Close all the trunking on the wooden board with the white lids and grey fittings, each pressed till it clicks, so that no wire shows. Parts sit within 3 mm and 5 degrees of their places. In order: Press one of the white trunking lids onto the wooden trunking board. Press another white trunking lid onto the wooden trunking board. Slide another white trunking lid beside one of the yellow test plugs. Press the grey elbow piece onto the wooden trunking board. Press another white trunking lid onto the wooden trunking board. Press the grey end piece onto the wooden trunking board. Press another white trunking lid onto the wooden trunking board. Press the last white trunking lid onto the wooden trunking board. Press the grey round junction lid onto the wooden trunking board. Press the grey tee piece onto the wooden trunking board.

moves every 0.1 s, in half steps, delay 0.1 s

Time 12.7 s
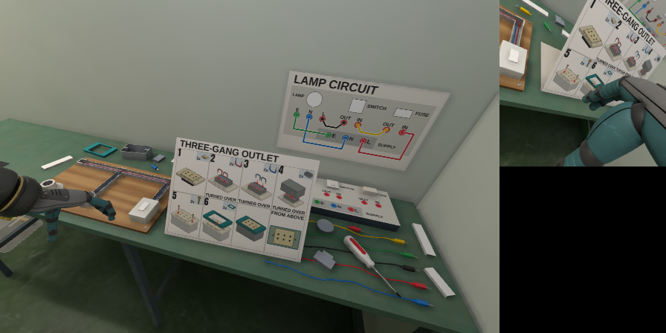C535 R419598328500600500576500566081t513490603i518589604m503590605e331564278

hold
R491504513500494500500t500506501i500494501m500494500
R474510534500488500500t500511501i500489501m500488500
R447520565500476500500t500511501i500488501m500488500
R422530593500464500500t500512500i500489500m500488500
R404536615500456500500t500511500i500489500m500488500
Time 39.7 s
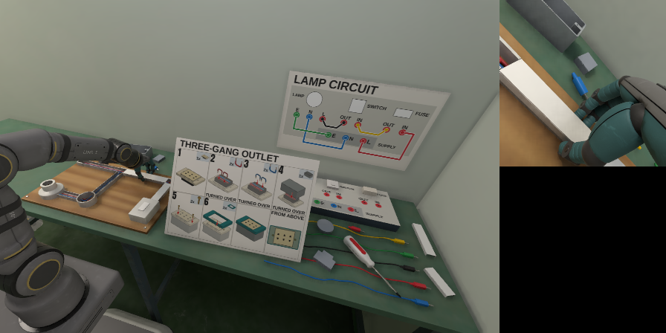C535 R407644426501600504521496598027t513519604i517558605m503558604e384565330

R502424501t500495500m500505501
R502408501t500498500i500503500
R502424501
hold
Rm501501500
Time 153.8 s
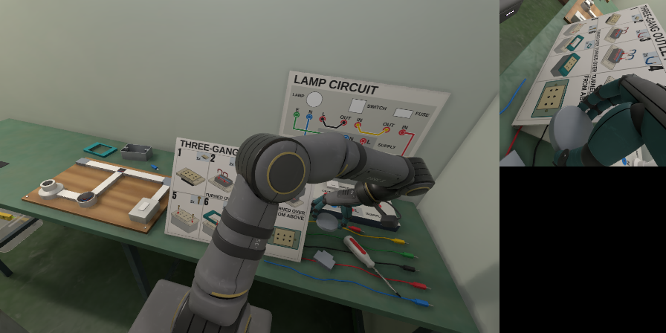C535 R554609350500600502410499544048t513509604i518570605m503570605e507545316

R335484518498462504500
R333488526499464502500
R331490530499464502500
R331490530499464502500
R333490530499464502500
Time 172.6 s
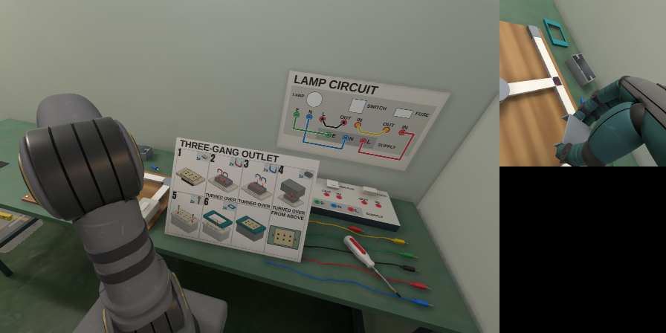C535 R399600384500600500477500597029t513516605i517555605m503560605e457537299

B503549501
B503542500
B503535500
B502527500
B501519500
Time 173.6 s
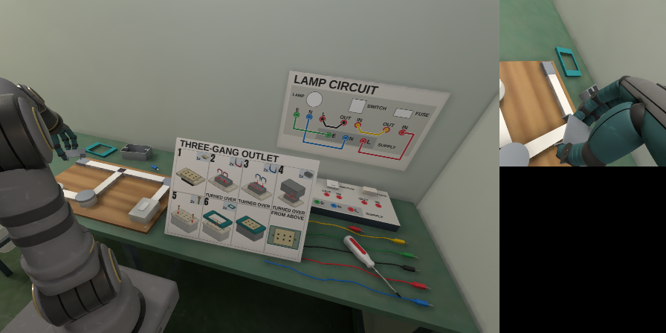C535 R371599393500600500476499597029t513516604i517556605m503560605e428537308

hold
hold
R504512518503510499500
R508526538504520497500
R513550569507536495500
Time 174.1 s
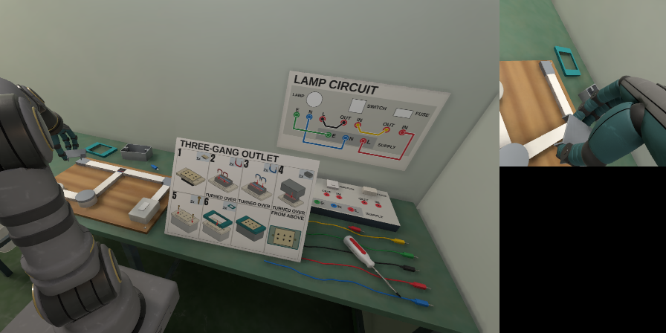C535 R371600394500600501479499598029t513516604i517556605m503560605e428537309

R518566594508550493500
R519580610512558490500
R520584617513562488500
R521588620512564486500
R521588620512564486500
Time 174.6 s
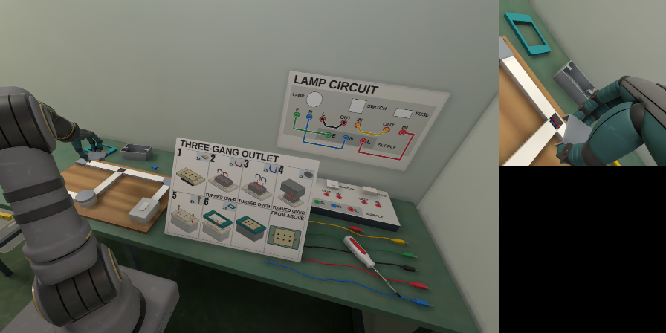C535 R374614414508600505515494599029t513516604i517556605m503560605e416543324

R518596607509556487500
R514600588509546487500
R512590557507530490500
R506574528505516494500
R504546509
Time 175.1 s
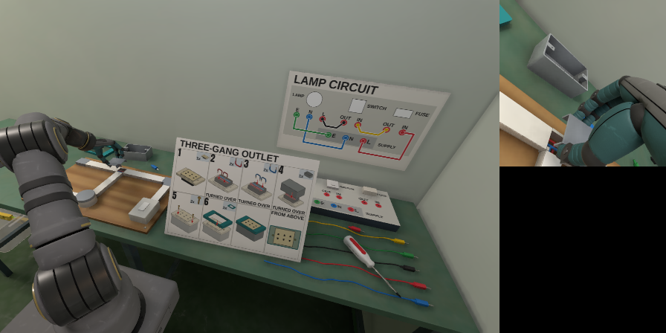C535 R377633433518598505546487588029t513516604i517556605m503560605e401563343

hold
hold
hold
hold
R502506501
R502514501
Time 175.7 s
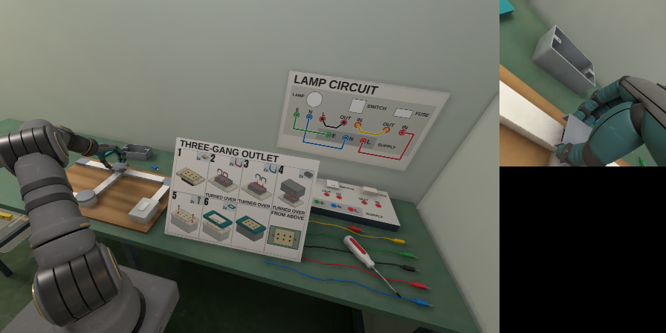C535 R377638433519598506547485587029t513516604i517556605m503560605e399567345

R502514501
R502510501t500516497m501493498
R504504502
R507502504499500502500
R507502504497500505500t499512498i500494498m500495498
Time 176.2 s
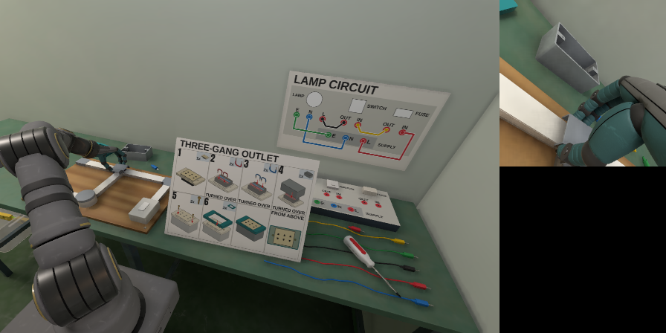C535 R377640434519598506547485587029t513516605i517555605m504560605e398568345

R505504503495500511500
R505506503489500517500t500512498
R507508504487500521500
R505506503489500517500
hold
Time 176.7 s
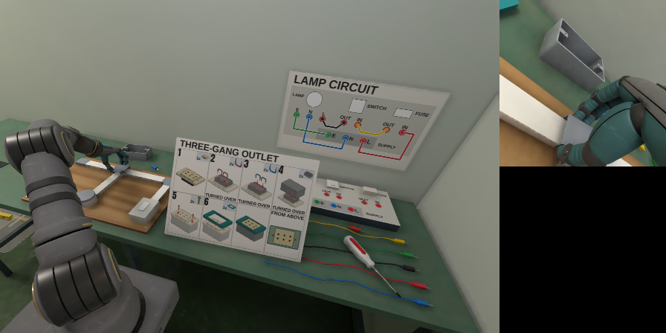C535 R378641434511599501548493588030t513515605i517556605m504560605e401567347

Rt500514498i500493499
hold
Ri500493498
hold
R502502501t501520495i499489496m500493497
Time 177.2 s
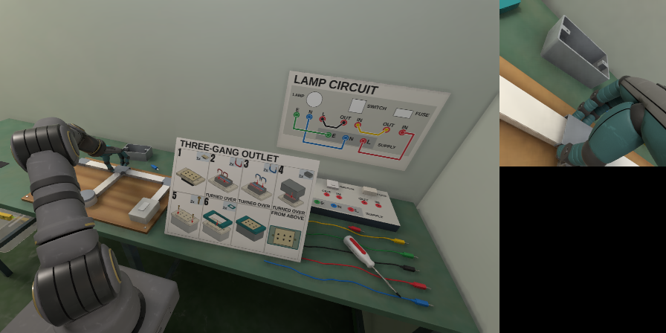C535 R378642434507600499548498588030t513515605i518555606m504560605e402567348

R502506501t502523494i499487496m500492497
R502510501t502524494i499486496m500491498
R502514501t501521495i500488497m500492498
R502516501
R502516501t502523494i500487496
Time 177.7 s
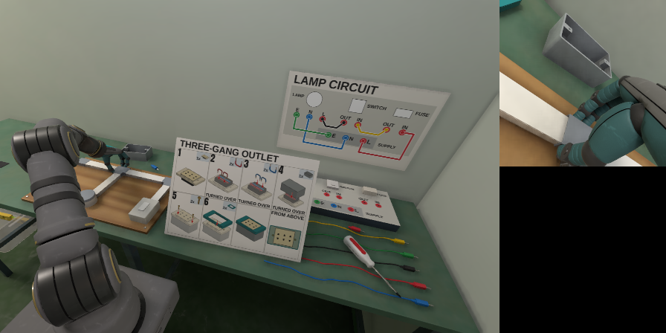C535 R378643434507600499548498588029t513516605i517555605m503559605e402567348

R502520501t502525493i500486495m500491497
R502520501t503528491i500484494
R502522501t503529491m501490497
hold
Ri499484494m500491498
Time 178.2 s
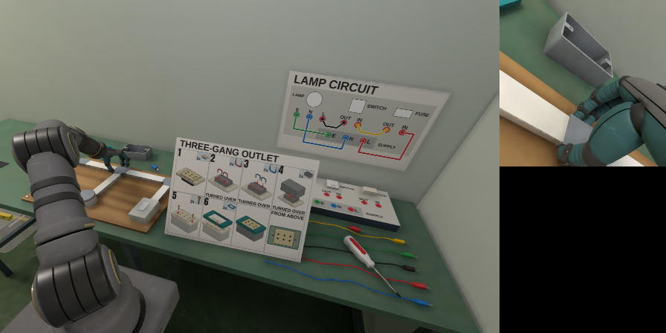C535 R378644434507600499548497588028t512516604i519554605m504558604e402568348

hold
hold
R502524501
R503526499
hold
R503526499
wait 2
R502518501t502522494i498488496m501493498
R502512501t501508499i499496499m500498500
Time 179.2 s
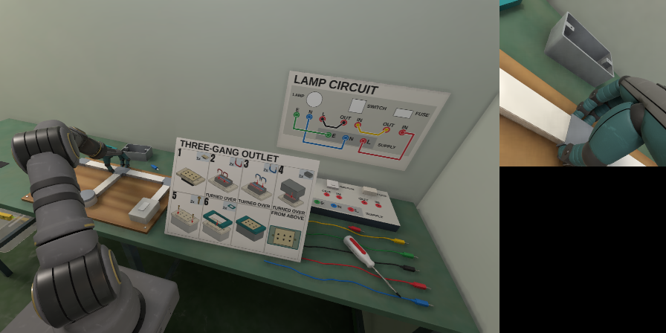C535 R378644434507600500548497588028t512516604i519554605m503558605e402568348

R502506501500500500500t500499500i500501500m500501500
R503502499t500499500i501501500
R503496499t500499500i501502500m500502500
R503488499t500498500i501502500m500503500
R503464499t500496500i500508500m500506500
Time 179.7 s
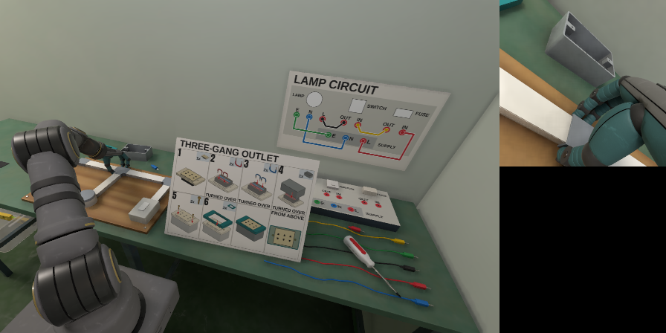C535 R378644434507600499548497588033t512513604i519556605m503560605e402568348

R504434496t501491499i500514500m500510500
R511398474t501492499i499512500m500508500
R520376447t501497500
R530374417t500501500i499503500
R538388398
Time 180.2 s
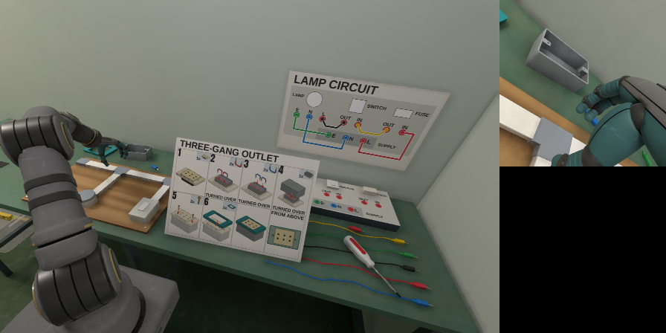C535 R379628430507600500548497588052t513505604i518570605m503570605e405560343

R538416403t500502500
R530440421
R520466452
hold
hold
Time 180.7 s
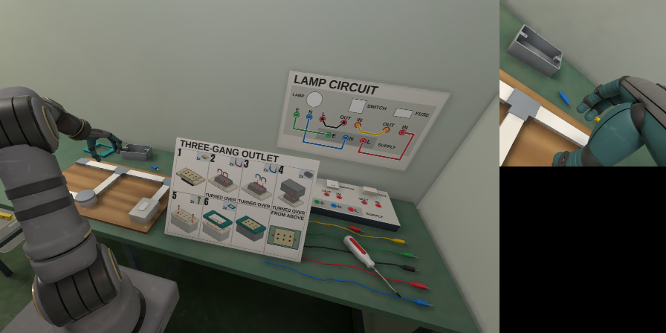C535 R385613414507600500548497588050t513507604i518570605m503570605e414545327

hold
hold
hold
hold
hold
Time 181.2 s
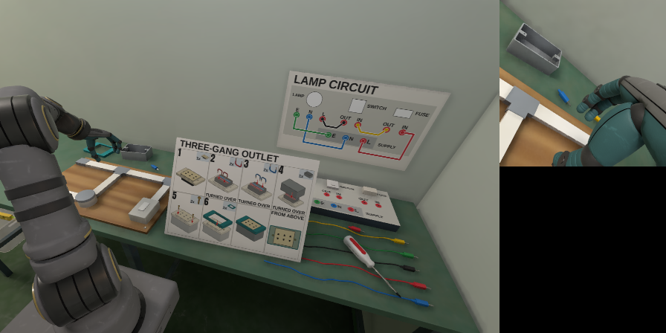C535 R385613413507600500548497588050t513508604i518570605m503570605e415544327

hold
hold
hold
hold
hold
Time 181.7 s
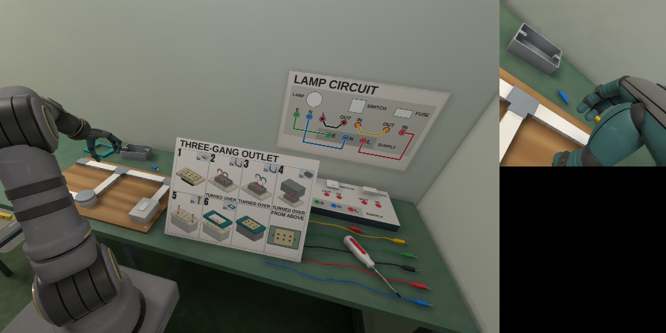C535 R385613413507600499548497588050t513508604i518570605m503570605e415544327

done
